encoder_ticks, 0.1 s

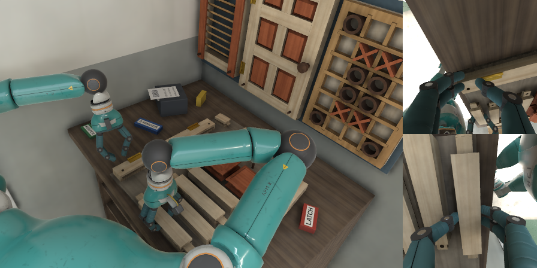R joints 128 55 -72 139 109 -86 -34, 292 -69 37, 1 -1 -100, -83 55 -1, 33, tips 0 -26 145, 12 24 147, -12 25 146. L joints 118 73 -74 105 -59 85 7, 459 136 62, -19 -27 -94, 61 -78 11, 18, tips 0 18 146, 12 -17 147, -12 -17 147. Torso joints 369. Base. Camera -155 -243 742, 75 14 -65, 24 -97 6
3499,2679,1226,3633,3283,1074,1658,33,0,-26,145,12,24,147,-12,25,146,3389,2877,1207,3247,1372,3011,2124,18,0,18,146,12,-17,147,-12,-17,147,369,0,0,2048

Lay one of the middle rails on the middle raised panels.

3499,2679,1226,3633,3283,1073,1658,18,0,7,129,12,-2,137,-12,0,137,3389,2876,1207,3247,1372,3011,2124,19,0,18,146,12,-18,147,-12,-17,146,370,0,0,2048
